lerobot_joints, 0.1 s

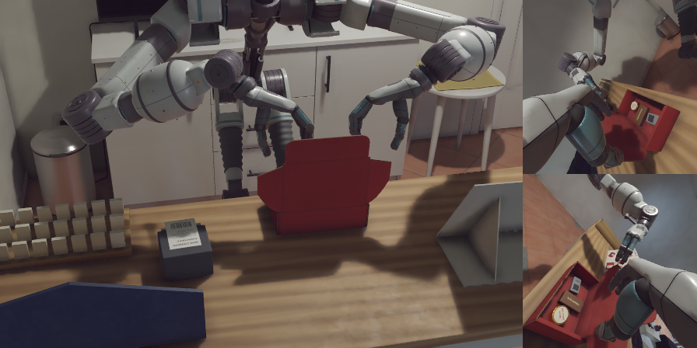R joints 84 46 -45 127 72 -67 -20, 638 -46 1004, 37 10 -92, 14 98 17, 74, tips 21 11 153, 30 105 155, 6 105 154. L joints 99 63 -61 111 118 -63 -81, 674 185 1022, 40 -29 -87, 38 92 -13, 74, tips 21 -11 153, 30 -105 155, 6 -106 154. Torso joints 391. Base. Camera 2135 -381 1902, -83 15 -54, 18 98 0
{"right_j1.pos": 83.6, "right_j2.pos": 46.0, "right_j3.pos": -44.9, "right_j4.pos": 126.6, "right_j5.pos": 72.1, "right_j6.pos": -67.1, "right_j7.pos": -20.1, "right_grip.pos": 62, "right_thumb_x.pos": 21.0, "right_thumb_y.pos": 11.0, "right_thumb_z.pos": 153.3, "right_index_x.pos": 29.8, "right_index_y.pos": 105.2, "right_index_z.pos": 154.9, "right_middle_x.pos": 6.0, "right_middle_y.pos": 105.2, "right_middle_z.pos": 154.2, "left_j1.pos": 98.8, "left_j2.pos": 63.3, "left_j3.pos": -60.5, "left_j4.pos": 110.7, "left_j5.pos": 118.3, "left_j6.pos": -62.6, "left_j7.pos": -81.3, "left_grip.pos": 63, "left_thumb_x.pos": 21.3, "left_thumb_y.pos": -10.6, "left_thumb_z.pos": 153.2, "left_index_x.pos": 29.6, "left_index_y.pos": -105.2, "left_index_z.pos": 154.9, "left_middle_x.pos": 5.7, "left_middle_y.pos": -105.6, "left_middle_z.pos": 154.3, "t1.pos": 390.8, "forward.pos": 0.0, "left.pos": 0.0, "turn_left.pos": 0.0}

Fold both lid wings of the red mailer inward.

{"right_j1.pos": 85.2, "right_j2.pos": 47.2, "right_j3.pos": -43.5, "right_j4.pos": 121.2, "right_j5.pos": 85.7, "right_j6.pos": -66.7, "right_j7.pos": -42.8, "right_grip.pos": 62, "right_thumb_x.pos": 21.1, "right_thumb_y.pos": 10.6, "right_thumb_z.pos": 153.3, "right_index_x.pos": 29.7, "right_index_y.pos": 105.4, "right_index_z.pos": 154.9, "right_middle_x.pos": 6.0, "right_middle_y.pos": 105.4, "right_middle_z.pos": 154.3, "left_j1.pos": 99.7, "left_j2.pos": 59.4, "left_j3.pos": -59.9, "left_j4.pos": 108.1, "left_j5.pos": 118.1, "left_j6.pos": -65.9, "left_j7.pos": -86.4, "left_grip.pos": 62, "left_thumb_x.pos": 21.4, "left_thumb_y.pos": -10.7, "left_thumb_z.pos": 153.2, "left_index_x.pos": 29.5, "left_index_y.pos": -105.4, "left_index_z.pos": 154.9, "left_middle_x.pos": 5.6, "left_middle_y.pos": -105.6, "left_middle_z.pos": 154.1, "t1.pos": 390.9, "forward.pos": 0.1, "left.pos": 0.0, "turn_left.pos": 0.0}
